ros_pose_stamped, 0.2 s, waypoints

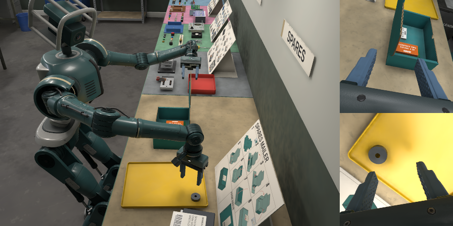R 584 -365 82, -1 0 -100, -88 48 1, 61. L 560 267 203, -1 -88 -47, -100 0 3, 60. Base. Camera 575 -1247 944, -7 84 -54, 100 8 0
right_pose: {position: {x: 0.5838, y: -0.3652, z: 0.0824}, orientation: {x: 0.510, y: -0.860, z: -0.005, w: 0.006}}
right_gripper: {position: 0.0606}
left_pose: {position: {x: 0.5597, y: 0.2665, z: 0.2031}, orientation: {x: 0.612, y: -0.600, z: 0.355, w: 0.374}}
left_gripper: {position: 0.0597}
base: {forward: 0.0000, left: 0.0000, turn_left: 0.000}

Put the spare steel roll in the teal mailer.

right_pose: {position: {x: 0.6037, y: -0.3941, z: 0.0764}, orientation: {x: 0.401, y: -0.916, z: 0.000, w: 0.002}}
right_gripper: {position: 0.0576}
left_pose: {position: {x: 0.5596, y: 0.2665, z: 0.2033}, orientation: {x: 0.612, y: -0.600, z: 0.355, w: 0.374}}
base: {forward: -0.0001, left: 0.0000, turn_left: 0.000}
